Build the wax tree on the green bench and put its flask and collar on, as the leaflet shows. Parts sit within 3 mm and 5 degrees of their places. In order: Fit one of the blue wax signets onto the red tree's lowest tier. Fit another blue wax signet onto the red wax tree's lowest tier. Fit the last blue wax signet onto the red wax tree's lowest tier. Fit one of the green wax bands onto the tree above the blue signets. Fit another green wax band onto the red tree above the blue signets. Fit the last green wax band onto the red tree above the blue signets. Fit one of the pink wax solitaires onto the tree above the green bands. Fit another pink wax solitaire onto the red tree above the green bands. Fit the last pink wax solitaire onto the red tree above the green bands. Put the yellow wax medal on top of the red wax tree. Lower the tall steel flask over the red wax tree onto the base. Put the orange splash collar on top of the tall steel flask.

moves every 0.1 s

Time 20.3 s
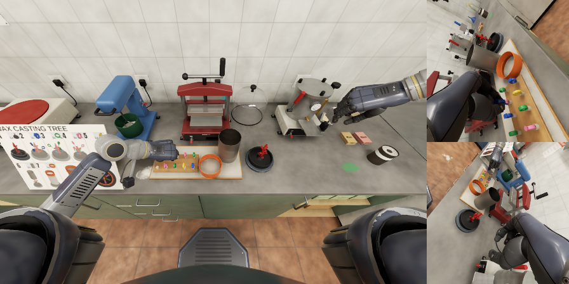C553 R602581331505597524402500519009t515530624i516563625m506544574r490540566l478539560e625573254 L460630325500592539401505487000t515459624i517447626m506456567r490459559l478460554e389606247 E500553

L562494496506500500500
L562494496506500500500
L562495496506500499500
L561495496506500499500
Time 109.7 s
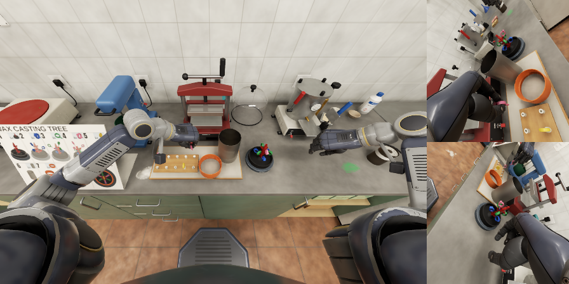C553 R601618324505597523402500520013t515527625i515567625m506543574r490540566l478539559e618595241 L481619334501598522405508469000t515462624i517450625m506456567r490459560l478459554e393595278 E500553

L556478511495492496500e535485552
L554481510494491495500e538486545
L550484509493490495500e539488537
L546490509491486494500e539493529
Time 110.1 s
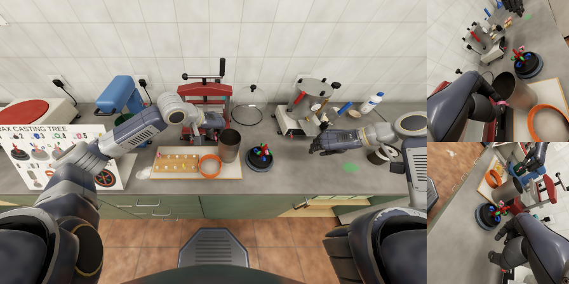C553 R601618324505597523402500520013t515527625i515567625m506543574r490540566l478539559e618595240 L505610339505599513411510455000t515462624i517450625m506456567r490459560l478459554e409589299 E500553

L542496509489483492500e539497522
L540500509487481491500e536501516
L538502509486479491500e536504512
L538506509485478490500e536505509
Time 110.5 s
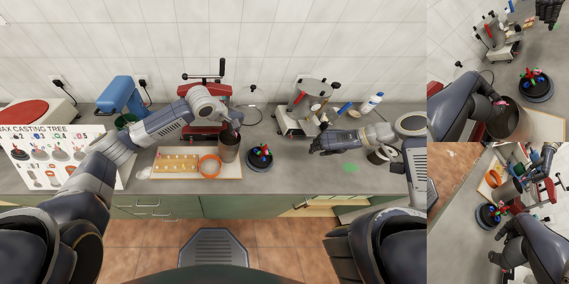C553 R601618324505597523402500520013t515527625i515567625m506543574r490540566l478539559e618595240 L524610343515599496429508430000t515462624i517450625m506456567r490459560l478459554e426588307 E500553

L539509509485478490500e535504507
L536512508486480491500
L531515506488482492500
L525521503491486494500
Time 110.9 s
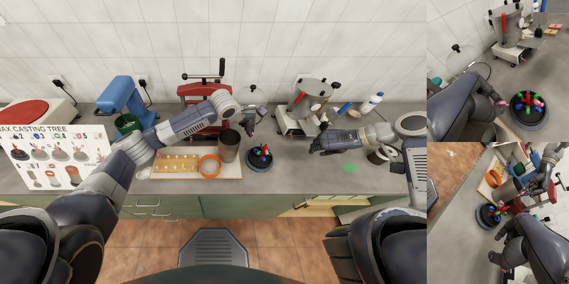C553 R601618324505597523402500520013t515527625i515567625m506543574r490540566l478539559e618595240 L541615347532593482454498411000t515462624i517450625m506456567r490459560l478459554e440591309 E500553

L520525499494491496500
L512523497
L506517497
L502509498
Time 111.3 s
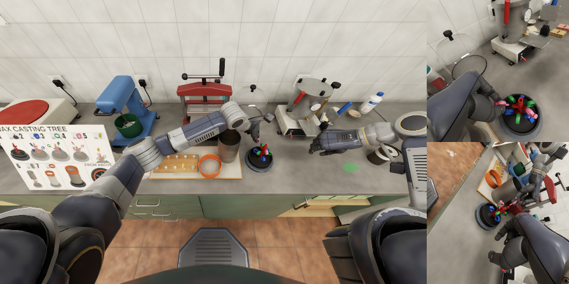C553 R601618324505597523402500520013t515527625i515567625m506543574r490540566l478539559e618595240 L548625346537591479461494408000t515462624i517450625m506456567r490459560l478459554e445595307 E500553

hold
L499499499500499500500
hold
hold
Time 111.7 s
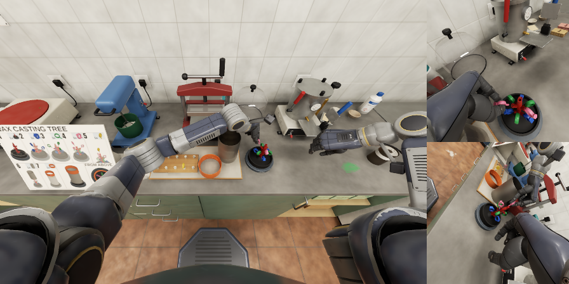C553 R601618324505597523402500520013t515527625i515567625m506543574r490540566l478539559e618595240 L548626346537591479462494408000t515462624i517450625m506456567r490459560l478459554e446596306 E500553

hold
hold
L498499498
hold
L498499499
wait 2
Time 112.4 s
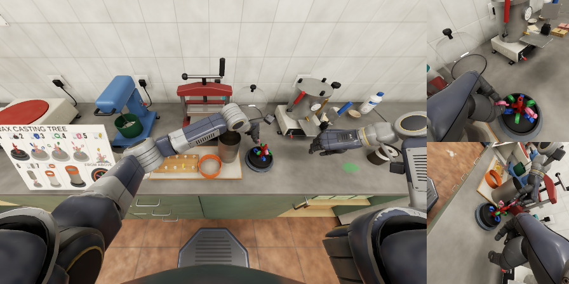C553 R601618324505597523402500520013t515527625i515567625m506543574r490540566l478539559e618595240 L548625346537591479462494408000t515462624i517450625m506456567r490459560l478459554e446596306 E500553

hold
L501502498501501501500
L504504497501502502500
L504504497
L503503497
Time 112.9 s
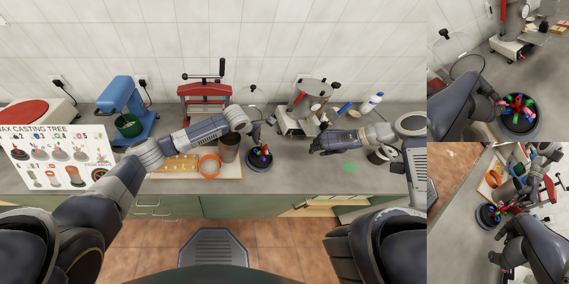C553 R601618324505597523402500520013t515527625i515567625m506543574r490540566l478539559e618595240 L549627346534592479461494408000t515462624i517450625m506456567r490459560l478459554e447596307 E500553

L502504497499500499500e501499501
L502504497
L501503498499500498500
L501503497499500498500
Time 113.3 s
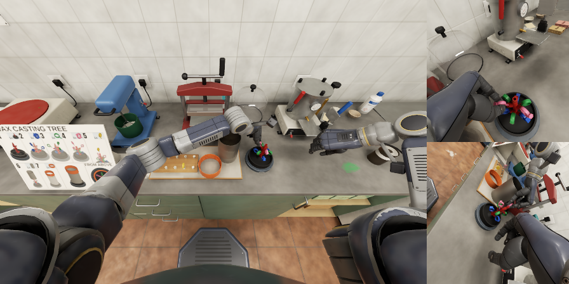C553 R601618324505597523402500520013t515527625i515567625m506543574r490540566l478539559e618595240 L551629345536591478460493408000t515462624i517450625m506456567r490459560l478459554e447596306 E500553

L501503497499500498500
L501503497499500497500
L499502499498500495500
L498501500496500494500r500499499
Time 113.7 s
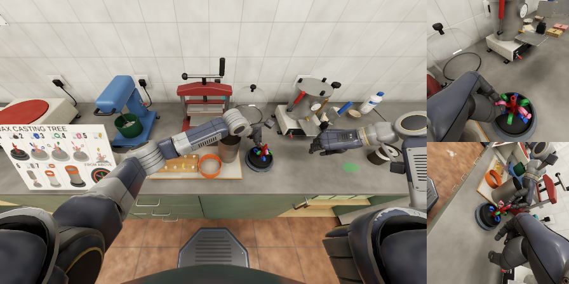C553 R601618324505597523402500520013t515527625i515567625m506543574r490540566l478539559e618595240 L551630344540588476460493409000t515462624i517450625m506456567r490459560l478459554e446598305 E500553

L498501500497500495500
L498500499498500496500
hold
hold
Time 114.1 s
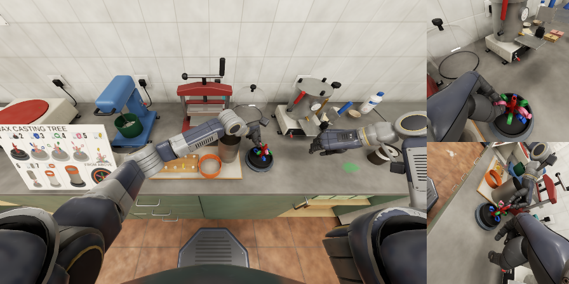C553 R601618324505597523402500520013t515527625i515567625m506543574r490540566l478539559e618595240 L551630345545585473460492409000t515462624i517450625m506456567r490458559l478459554e445600304 E500553

Rt500502500i500497500 Lt501495499i501504499
Rt500505499i500496499m500500499 Lt500498500i500501500
Rt500502500i500498500m500501500 Lt500501500i500499500
Rt500504499i500497499m500500499 Lt500502500i499498501
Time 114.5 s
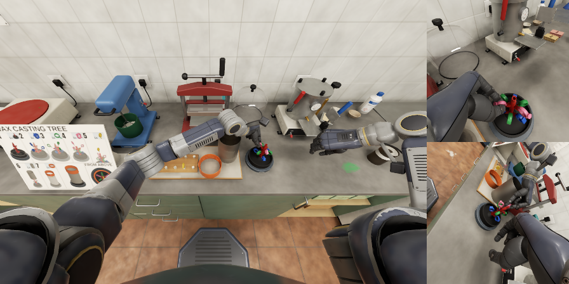C553 R601618324505597523402500520008t515530624i516564625m506543574r490540566l478539559e618595240 L551630345545585473460492409000t514462625i517449625m506456567r490458559l478459554e445600304 E500553

Rt500499500i500501500m500500501 Lt500505499i499494500m500500501r500500501l500500501
Ri499500500 Lt500512500i498483500m500500504r500502503l500501502
Lt500509500i498483498m500500506r500502503l500501504
Lt501505500i499486498m500500505r500502503l501502503
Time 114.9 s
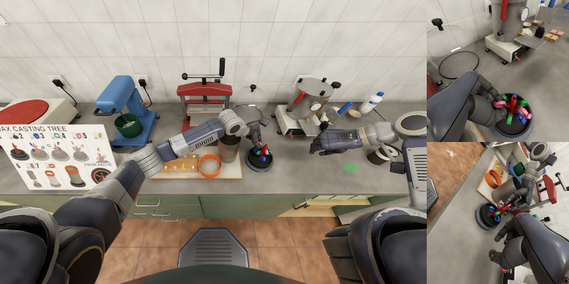C553 R601618324505597523402500520009t515530624i515564625m506543574r490540566l478539559e618595240 L551630344545585473460492409010t514472624i515437626m506456571r491460562l478460556e445600304 E500553

Li500496500r500500502l501501503
Li500501501m500500502r500500502
hold
Lr500500502
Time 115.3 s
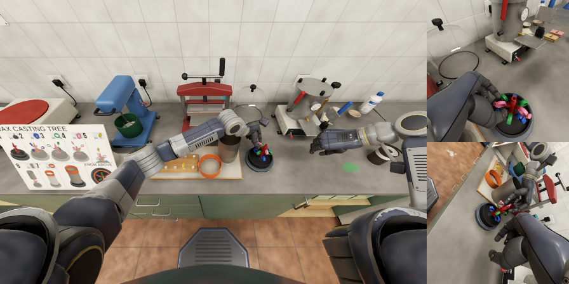C553 R601618324505597523402500520009t515530624i515564625m506543574r490540566l478539559e618595240 L551630344545585473460492409012t515472624i515433626m507457574r491460564l479461559e445600304 E500553

L498498500
L495492502
L491485504
L488477505
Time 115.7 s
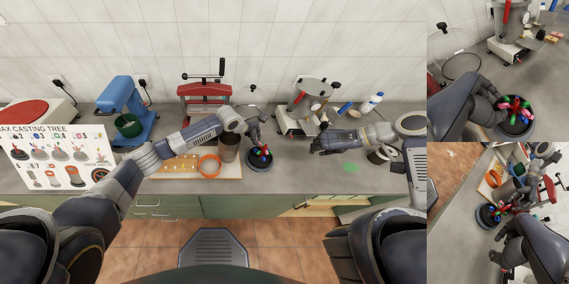C553 R601618324505597523402500520009t515530624i515564625m506543574r490540566l478539559e618595240 L549626346545585473460492409012t515472624i515434625m507457574r491460566l479461559e444599304 E500553

R497499499 L486473506
R490498499501499500500 L484475503501501501500
R481498500 L482480501502503502500e488490504
R470497502e498502504 L479484498503504502500e485492502
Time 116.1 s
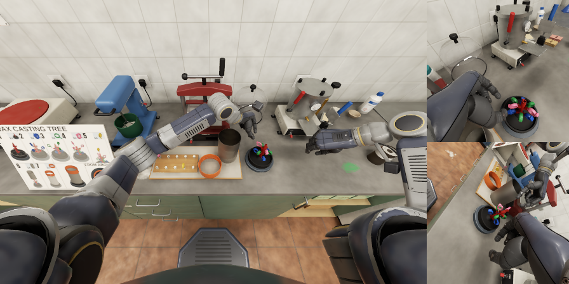C553 R595618324504597524402500519009t515530624i515564625m506543574r490540566l478539559e617597241 L541616348543586474457494410012t515472624i515434625m507457574r491460566l479461559e439595306 E500553

R460496503e498503507 L475487497504505502500e482496500
R449495504501500500500e497505511 L469487495505507503500e477497498
R442494504502499500500e496505516 L461485494506508504500e473496496
R440494504e496504521 L454482493507510505500e468496493
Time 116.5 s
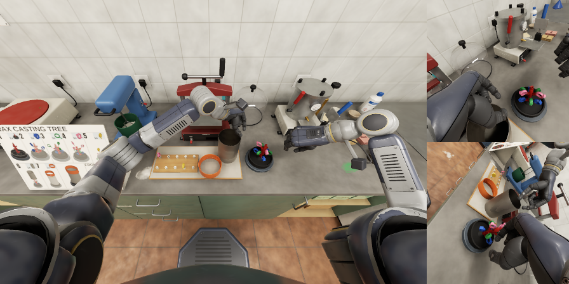C553 R573616327505597525402500518009t515530624i515564625m506543574r490540566l478539559e616598245 L526610346536590477448499414012t515472624i515434625m507457574r491460566l479461559e429594305 E500553

R440494504501499501500e496502525 L448480491508511505500e465495491
R440494505502499501500e495500530 L446479491508512505500e464493488
R440494505e493499535 L445479491508512506500e465492487
R440495504501499501500e491497539 L445479491508512506500e467492485
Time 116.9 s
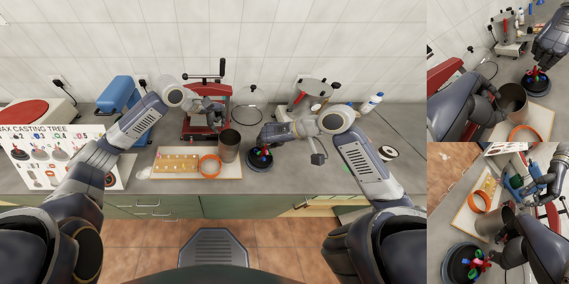C553 R547613329504596527401499517009t515530624i515564625m506543574r490540566l478539559e614598258 L502601342524596484434504425012t515472624i515434625m507457574r491460566l479461559e413591300 E500553

R440495504501499501500e488495542 L445480491508513506500e468493483
R440496505502500501500e483494545 L444480491509513506500e470493481
R440498505502500501500e478494545 L444480490509512506500e472493480
R440501504502499501500e472495545 L444480490508512506500e474492479
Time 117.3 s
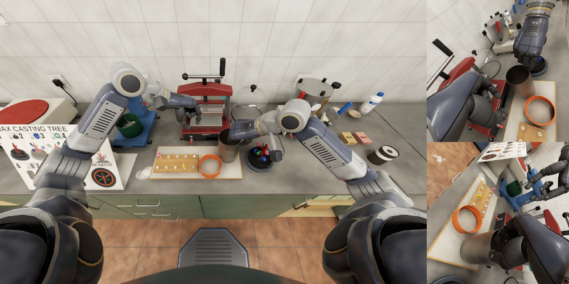C553 R520612332503596529401498516009t515530624i515564625m506543574r490540566l478539559e607595278 L478593339513599494421507440012t515472624i515434625m507457574r491460566l479461559e399588291 E500553

R440504504e467496543 L444480491508512506500e476492479
R441507504e463497539 L445480491509512506500e479492479
R442509505502499500500e460498534 L445481491509512506500e481492479
R442511505e457498531 L445481490508512506500
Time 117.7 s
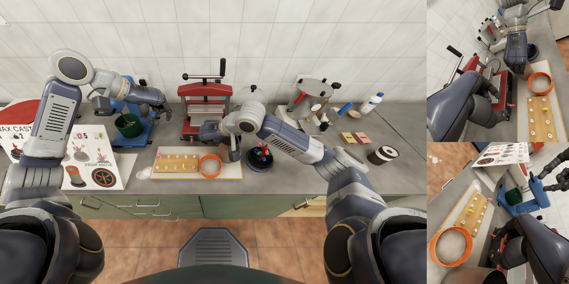C553 R493616334502595530401498514009t515530624i515564625m506543574r490540566l478539559e591593296 L453585336504600506410507456012t515472624i515434625m507457574r491460566l479461559e390586280 E500553

R443513505501499501500e456499526 L446480490508512506500
R443514505502499501500e454500521 L448481491508512506500
R444515505e452499517 L452483492508511506500e483482479
R444516505e451498513 L459486493506509505500e482478478
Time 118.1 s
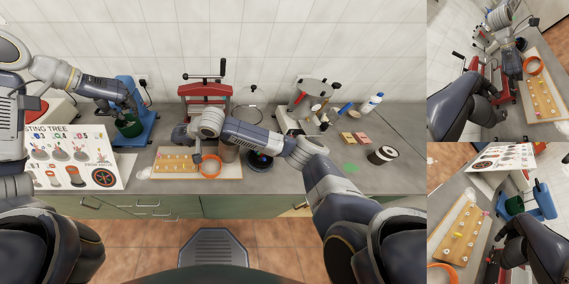C553 R467622336501595532401497513009t515530624i515564625m506543574r490540566l478539559e570592306 L430577332498598518404503473012t515472624i515434625m507457574r491460566l479461559e382580271 E500553

R445516506502500501500e451498510 L467488493505507504500e486479480
R448515506502499501500e453497506 L476490495504505503500e491485485
R453514505e455496502 L484493496503504502500e494488490
R460513505 L493496498e497493495
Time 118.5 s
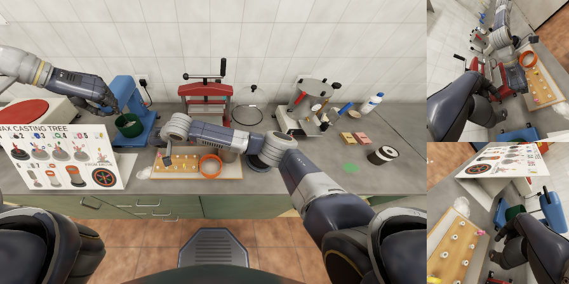C553 R444629338501594533401496512009t515530624i515564625m506543574r490540566l478539559e549590309 L420573331496597524402501480012t515472624i515434625m507457574r491460566l479461559e378573263 E500553

R468513504501500501500 L499499499e499497499
R476517504
R484522503501500500500
R492522501
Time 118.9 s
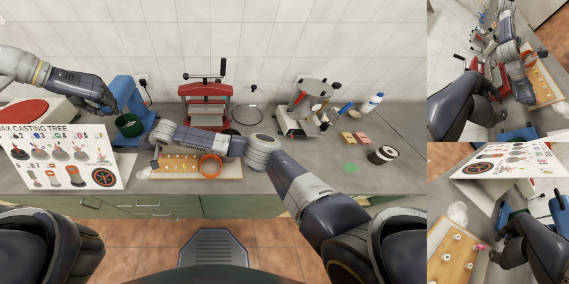C553 R433637340500594534401496512009t515530624i515564625m506543574r490540566l478539559e537591307 L420573331496597524402501480012t515472624i515434625m507457574r491460566l479461559e377572263 E500553

R498518500
R501509500501500501500
hold
hold
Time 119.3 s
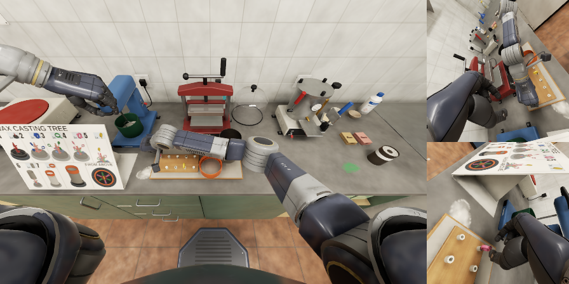C553 R433640340500594535401495512009t515530624i515564625m506543574r490540566l478539559e536593306 L420573331496597524402501480012t515472624i515434625m507457574r491460566l479461559e377572263 E500553

hold
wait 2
R502499499 L502499499
R503499500 L503499498
L503499498
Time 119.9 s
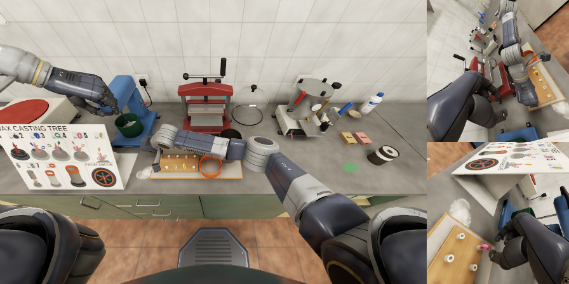C553 R433640340500594535401495512009t515530624i515564625m506543574r490540566l478539559e536593306 L420573331496597524402501480012t515472624i515434625m507457574r491460566l479461559e377572263 E500553

hold
R501499498
hold
R501501499
R501506501
R501510502500501500500
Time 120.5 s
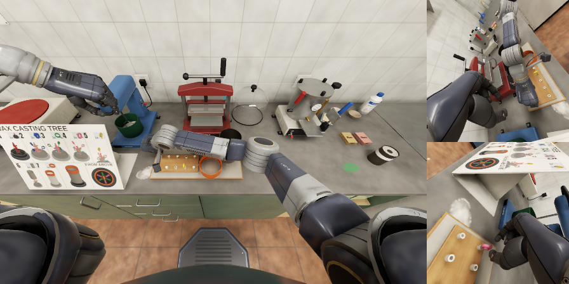C553 R433642340500594535401495512009t515530624i515564625m506543574r490540566l478539559e536593306 L420573331496597524402501480012t515472624i515434625m507457574r491460566l479461559e377572263 E500553

R501513501
R500513500
R501512499
R501509499
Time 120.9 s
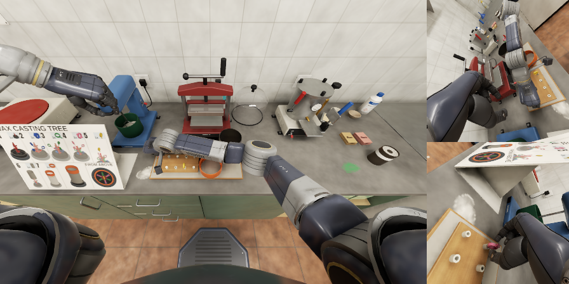C553 R433647341500594534401496513009t515530624i515564625m506543574r490540566l478539559e535596304 L420573331496597524402501480012t515472624i515434625m507457574r491460566l479461559e378572263 E500553

R501504499
hold
hold
hold
Rt500504500i500496500
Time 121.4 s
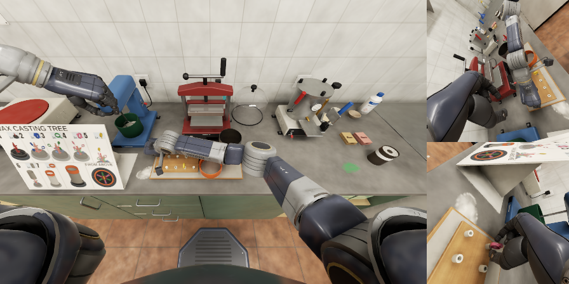C553 R433649341500594535401495512009t515530624i515564625m506543574r490540566l478539559e535596304 L420573331496597524402501480012t515472624i515434625m507457574r491460566l479461559e377572263 E500553

hold
Rt500504500i501496500
Rt500504500i501495500
hold
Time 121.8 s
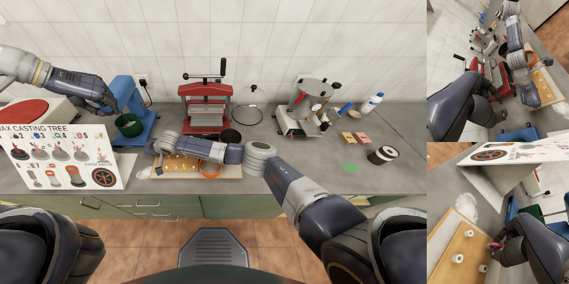C553 R433649341500594535401495512001t515535624i516558625m506543574r490540566l478539559e535596304 L420573331496597524402501480012t515472624i515434625m507457574r491460566l479461559e377572263 E500553

Rt500503500i500495500
Rt500504500i500495500
Ri500495500
Rt500504500i501496500
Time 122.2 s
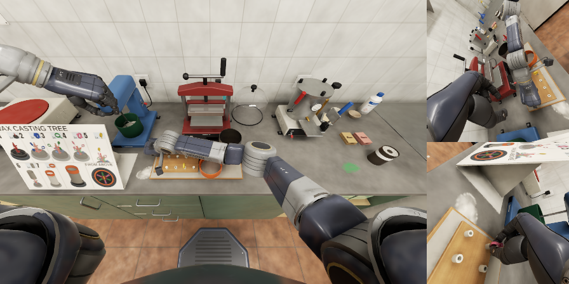C553 R433649341500594535401495512000t515538624i516553626m506543574r490540566l478539559e535596304 L420573331496597524402501480012t515472624i515434625m507457574r491460566l479461559e377572263 E500553

Rt500504500i500499500
Rt500503499i501496498m500500499
Ri500495498m500500497r500500498l501500498
R501498499t501506498i501494498r500500497
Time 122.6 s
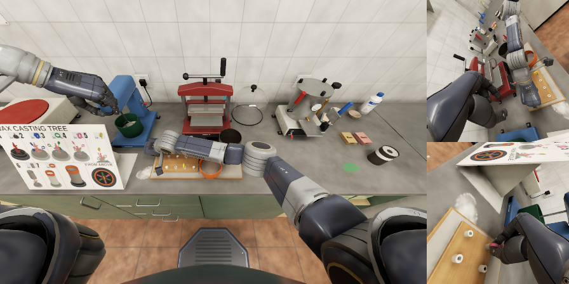C553 R433648341500594535401495512000t515537625i517550625m506543573r490540565l479539558e535596304 L420573331496597524402501480012t515472624i515434625m507457574r491460566l479461559e377572263 E500553

R501495499t501508498m500500497l501500497
R502491499m500500497r500500497
R502487499e500492504
R502482499m500500498r500501498l500501499
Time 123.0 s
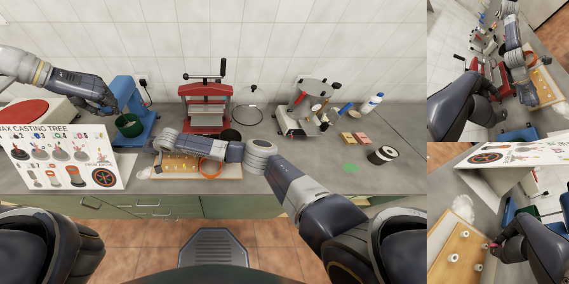C553 R433645341500594535401495512000t515538625i517550625m506543569r490540562l479539556e535595305 L420573331496597524402501480012t515472624i515434625m507457574r491460566l479461559e377573263 E500553

R503476499499500500500
R507472499498501501500
R515470500498503502500
R525474501497505502500
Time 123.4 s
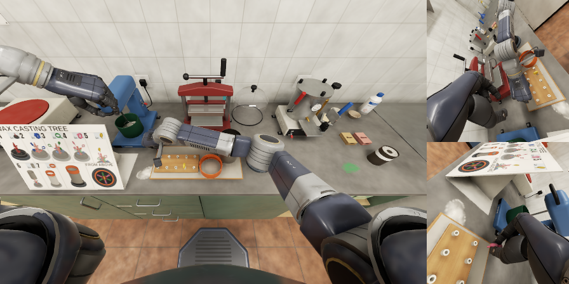C553 R438633341499595532401494516000t515538625i517550625m506543568r490541561l479540555e540592307 L420574331496597524402501480012t515472624i515434625m507457574r491460566l479461559e378573263 E500553

R533479502495507502500e528499505
R540483502494508503500e534502503 L502499499
R548483502493509504500e540506498
R554482503492511504500e544507494
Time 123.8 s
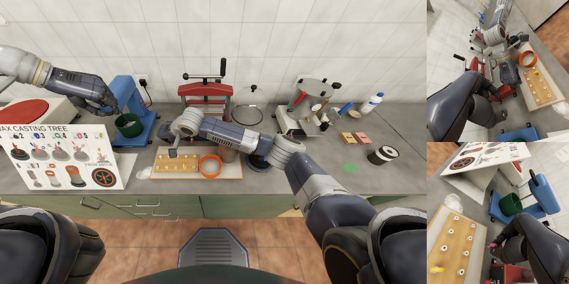C553 R457625342498597523405491529000t515538625i517550625m506543568r490541561l479540555e555593308 L420573331496597524402501480012t515472624i515434625m507457574r491460566l479461559e377573263 E500553

R557482503492512504500t501509498l500500499e544507491
R558481503492511504500t502510498m500501499r499501499e543507488
R558481503491511505500t502510497e541506485
R558481503491512505500e538505483
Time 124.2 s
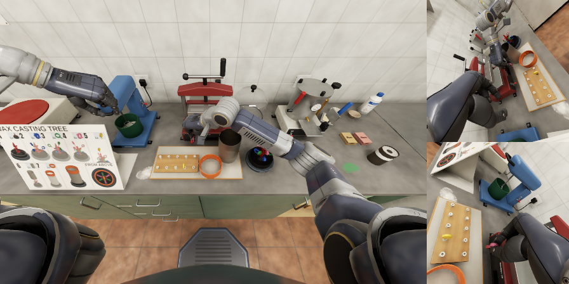C553 R482617344493599512412489547000t515538625i517550625m506544568r490542560l478540554e575596303 L420573331496597524402501480012t515472624i515434625m507457574r491460566l479461559e377573263 E500553

R558480503491512504500m500500499r500500499e536504482
R558480503491511504500e533501482
R557478503491511504500e530499482
R556476503492511504500e527496484
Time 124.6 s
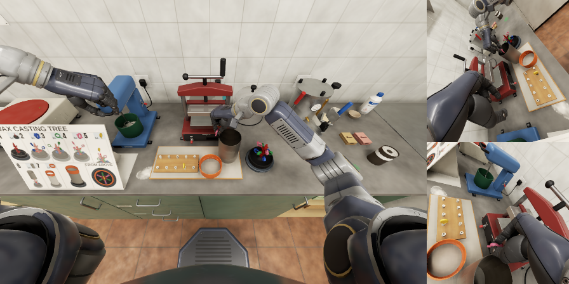C553 R507608345488599501423490563000t515538625i517550625m506544567r490541560l478540554e590598294 L420573331496597524402501480012t515472624i515434625m507457574r491460566l479461559e377573263 E500553

R554475503492510504500e524494486
R552478503492510504500e522494486
R552485503492510504500e519497484
R552494503492510504500t501508498e517502480
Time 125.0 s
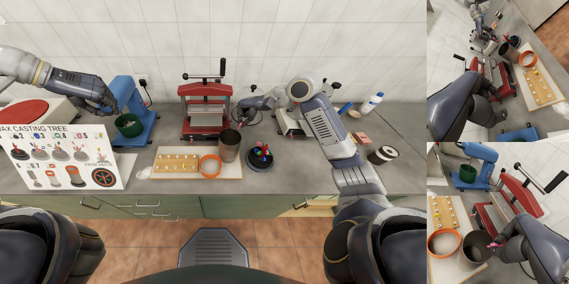C553 R529599347481598491434494575000t515538625i517550625m506544567r490541559l478540554e600596287 L420573331496597524402501480012t515472624i515434625m507457574r491460566l479461559e377573263 E500553

R551504502492510504500e514506478
R550513502493510504500m500500501e511510477
R548519502493510504500r500500501e509512477
R547523502493509504500e506511478
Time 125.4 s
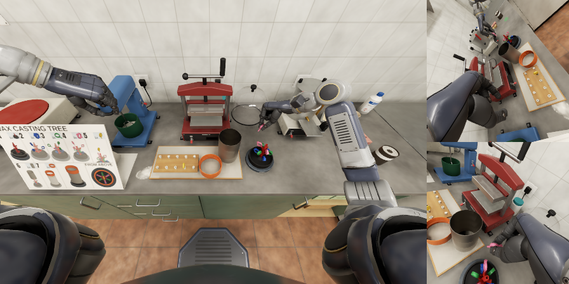C553 R551606348472595484447499585000t515538625i517550625m506544568r490541560l478540554e605600276 L420573331496597524402501480012t515472624i515434625m507457574r491460566l479461559e377572263 E500553

R545525502494509503500e504509480
R541524501494508503500
R534521500495507502500
R525520499496506502500
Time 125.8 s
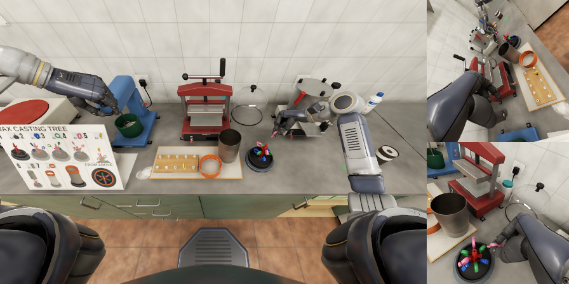C553 R567616348465592480458504590000t515538625i517550625m506544568r490541560l478540554e606604268 L420573331496597524402501480012t515472624i515434625m507457574r491460566l479461559e377573263 E500553

R514523496497504501500
R503522493498503501500
R495517492
R493511494
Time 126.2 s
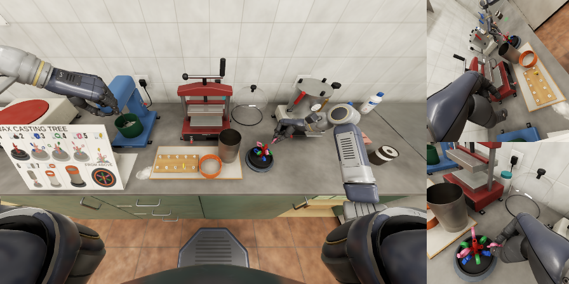C553 R568625346463590479461506592000t515538625i517550625m506544568r490541560l478540554e604609264 L420573331496597524402501480012t515472624i515434625m507457574r491460566l479461559e377573263 E500553

R496505497
hold
hold
R498501499500498497500
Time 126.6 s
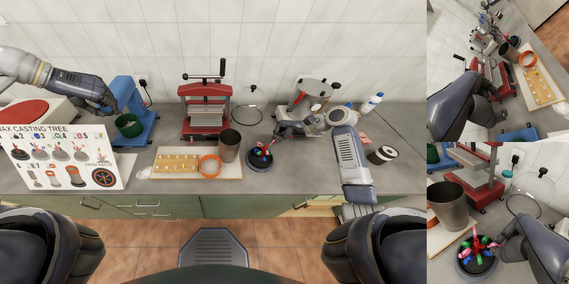C553 R568626346464591479461506592000t515538625i517550625m506544568r490541560l478540554e603610263 L420573331496597524402501480012t515472624i515434625m507457574r491460566l479461559e377573263 E500553

R495502499501497495500
R495503498501498497500
R496503497500499500500
R497504497e501500499
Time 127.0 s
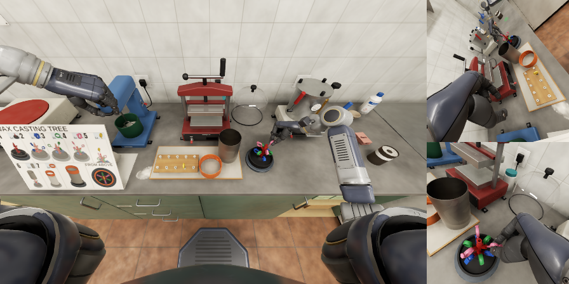C553 R566628345467592478458507591000t515538625i517550625m506544568r490541560l478540554e603610263 L420573331496597524402501480012t515472624i515434625m507457574r491460566l479461559e377573263 E500553

R497504497499500501500
R498503497499500502500
R498503497499500502500
R498503498499500502500
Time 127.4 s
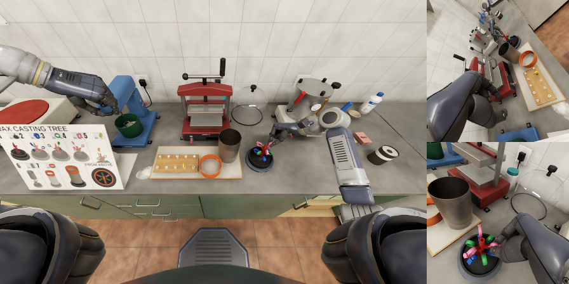C553 R564629344465591477458507590000t515538625i517550625m506544568r490541560l478540554e603611263 L420573331496597524402501480012t515472624i515434625m507457574r491460566l479461559e377573263 E500553

R498503498499500503500
R500503499497500505500
R502502500496500506500
R502501500497500505500
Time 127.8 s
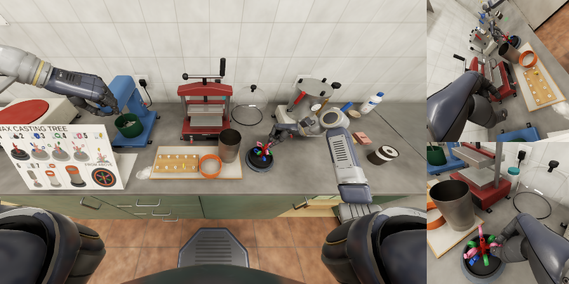C553 R564630345459587473457508590000t515538625i517550625m506544568r490541560l478540554e602611263 L420573331496597524402501480012t515472624i515434625m507457574r491460566l479461559e377573263 E500553

R501500499498500503500
hold
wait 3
R500500499
R499500499
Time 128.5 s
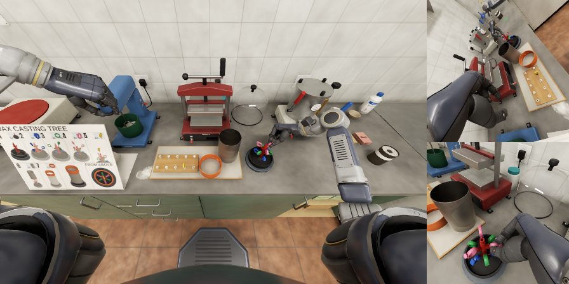C553 R564630344457586471457509590000t515539625i517550625m506544568r490541560l478540554e602611264 L420573331496597524402501480012t515472624i515434625m507457574r491460566l479461559e377573263 E500553

hold
hold
Rt501506498i500497499
Rt500502500i500499500
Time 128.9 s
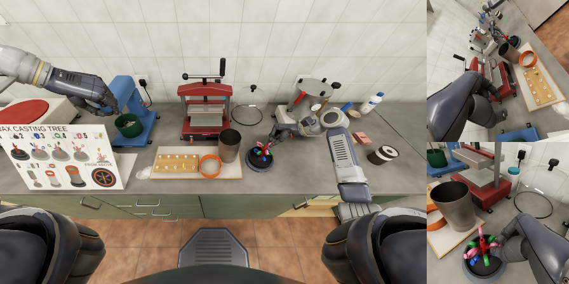C553 R564630344457586471457509590000t515538625i517550625m506544568r490541560l478540554e602611264 L420573331496597524402501480012t515472624i515434625m507457574r491460566l479461559e377573263 E500553

Rt500499500i500501500
Rt500498500i500502501
Rt500496500i499503501
Rt500495500i499504501
